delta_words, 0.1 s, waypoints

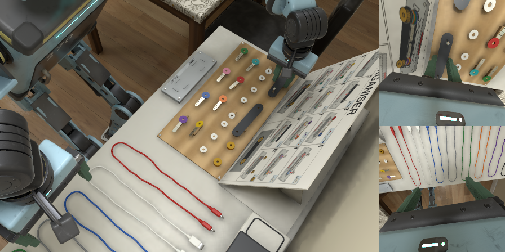R -189 541 141, 1 100 1, -53 1 -85, 110. L 273 795 561, -1 100 -1, -80 0 60, 25. Base. Camera 813, 2 89 46, 100 -2 0

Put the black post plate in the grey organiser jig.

R tipaway 0 L right 0 close 10 B501500500
